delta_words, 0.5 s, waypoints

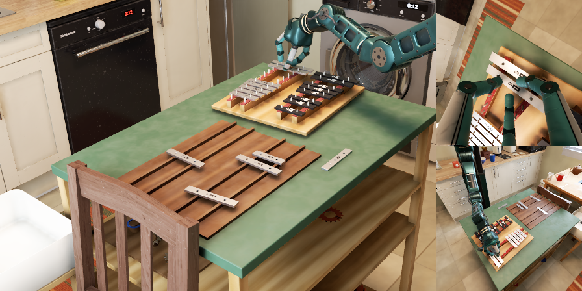R 188 732 1861, -30 91 30, 69 42 -59, 31, tips 0 -23 152, 20 12 152, -21 12 153. Base. Camera 802, -2 48 87, 100 5 0

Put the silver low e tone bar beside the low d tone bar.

R left 36 up 29 near 56 tipaway 9 ccw 8 tipleft 15 open 1t500500500i501500501m500500500 B500500500
